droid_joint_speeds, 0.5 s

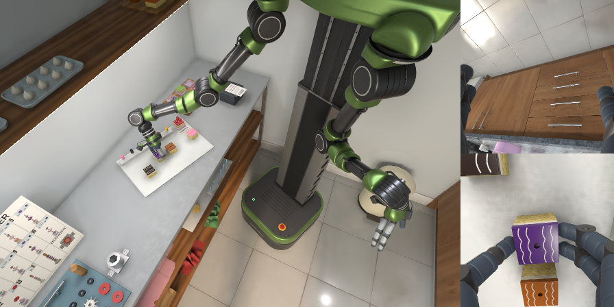R joints 33 34 46 33 -104 55, 557 -459 43, 0 1 -100, 5 -100 0, 41, tips 0 -30 145, 12 29 146, -12 29 146. L joints 61 -18 138 -38 -108 -76, 175 521 214, 21 37 -90, -97 16 -16, 126, tips 0 75 145, 12 -74 147, -12 -74 147. Torso joints 714. Base. Camera 773 397 1119, -37 -46 -81, -75 66 -3

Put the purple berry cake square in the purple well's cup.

[0.15, -0.25, 0.79, 0.17, -0.32, 0.50, 0.80, 0.000, 0.002, 0.000, 0.000, 0.000, 0.000, 0.000, -0.002, 0.000, 0.00, 0.00, 0.00, 0.00, 0.00, 0.00, 0.00, 0.000, 0.000, 0.000, 0.000, 0.000, 0.000, 0.000, 0.000, 0.000, 0.000, 0.000, 0.000, 0.000]
